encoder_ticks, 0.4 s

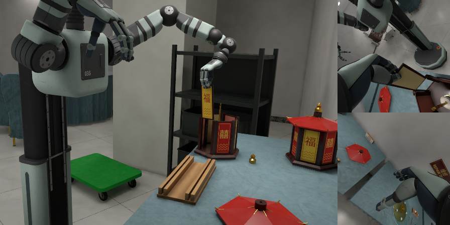R joints 157 -14 -68 113 -65 -22 -7, 428 -365 460, 0 0 -100, 100 0 0, 81, tips 13 -10 103, 18 89 104, 3 90 105, -11 90 102. L joints 137 34 2 75 0 -90 -144, 464 343 316, 2 -9 -100, 61 79 -5, 0, tips 13 -33 104, 17 -46 105, 3 -45 105, -10 -43 102. Torso joints 836. Base. Camera 783 -920 487, -35 91 -22, 93 37 4
3838,1888,1278,3330,1303,1802,1963,81,13,-10,103,18,89,104,3,90,105,-11,90,102,3606,2432,2074,2897,2049,1028,406,0,13,-33,104,17,-46,105,3,-45,105,-10,-43,102,836,0,0,2048

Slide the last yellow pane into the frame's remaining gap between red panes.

3838,1888,1278,3330,1303,1802,1963,81,13,-10,103,18,89,104,3,90,105,-11,90,102,3550,2412,2101,2848,2055,1007,425,0,12,-42,101,17,-40,103,3,-44,105,-10,-42,101,836,0,0,2048
